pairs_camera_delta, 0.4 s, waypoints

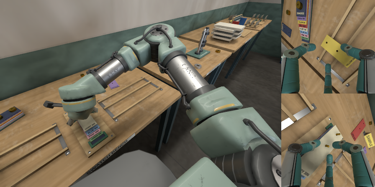R -256 80 519, -40 31 86, 43 -77 48, 40, tips 0 -31 146, 18 11 144, -25 20 147. L -516 210 342, -33 39 86, 94 3 34, 72, tips 0 44 146, 38 -22 146, -38 -22 147. Base. Camera 465, 0 -75 -67

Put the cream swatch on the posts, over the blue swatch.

R: position x=+0 y=+7 z=+6 grip=+24 thumb thumb_x=+0 thumb_y=-10 thumb_z=+0 index index_x=+17 index_y=+10 index_z=+3 middle middle_x=-10 middle_y=+2 middle_z=+0 | L: grip=+1 thumb thumb_x=+0 thumb_y=+0 thumb_z=+0 index index_x=+0 index_y=+0 index_z=+0 middle middle_x=+0 middle_y=+0 middle_z=-1 | base forward=+0 left=+0 turn_left=+0.0
